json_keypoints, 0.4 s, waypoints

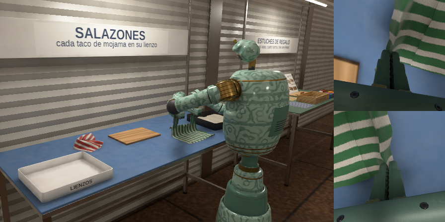R 521 -47 72, 14 0 -99, 99 2 14, 2. L 523 131 75, 15 1 -99, -99 -3 -15, 2. Base. Camera -795 1474 643, 70 -67 -24, -69 -73 2
{"right": {"points": [504.5, -47.6, 190.9, 509.8, -47.6, 70.5, 531.8, -47.3, 73.5]}, "left": {"points": [505.7, 129.8, 194.0, 512.4, 130.5, 73.6, 534.4, 131.2, 76.9]}, "base": [0.0, 0.0, 0.000]}

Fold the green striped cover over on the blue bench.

{"right": {"points": [465.9, -47.9, 200.1, 480.4, -48.2, 80.6, 500.0, -47.9, 84.6]}, "left": {"points": [465.1, 129.9, 204.1, 480.3, 130.2, 84.5, 501.3, 130.8, 89.1]}, "base": [0.0, -0.2, 0.000]}
